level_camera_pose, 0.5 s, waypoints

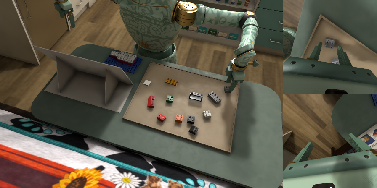R -393 774 1168, 0 100 0, 64 0 -77, 110. L 466 902 819, -1 100 0, -2 0 -100, 48. Base. Camera 957, 2 77 64, 100 -2 0
R402694542500600500564500423110 L616725455499600500498500400048 B500500500

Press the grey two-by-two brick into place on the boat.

L617733455499600500498500400048
